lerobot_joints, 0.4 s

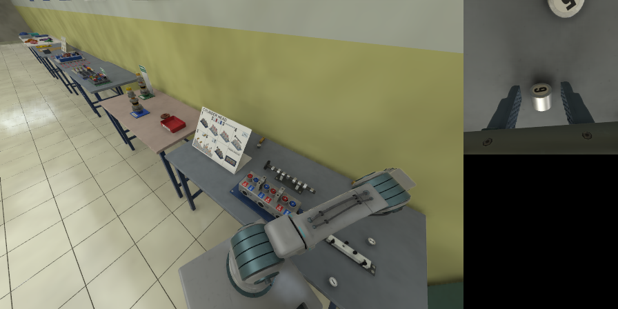R joints 101 72 16 52 -16 72 -173, 12 -632 27, 2 24 -97, -100 7 0, 48. Torso joints 604. Base. Head -29 45. Camera -5 110 779, 62 -35 -70, -49 -87 0
{"j1.pos": 100.9, "j2.pos": 72.0, "j3.pos": 15.9, "j4.pos": 51.5, "j5.pos": -15.8, "j6.pos": 71.9, "j7.pos": -172.9, "grip.pos": 43, "t1.pos": 604.1, "forward.pos": 0.0, "left.pos": 0.0, "turn_left.pos": 0.0, "pan.pos": -29.2, "tilt.pos": 44.6}

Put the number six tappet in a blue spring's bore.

{"j1.pos": 100.9, "j2.pos": 72.9, "j3.pos": 15.8, "j4.pos": 51.3, "j5.pos": -15.9, "j6.pos": 71.2, "j7.pos": -172.9, "grip.pos": 43, "t1.pos": 604.0, "forward.pos": 0.0, "left.pos": 0.0, "turn_left.pos": 0.0, "pan.pos": -29.2, "tilt.pos": 44.6}
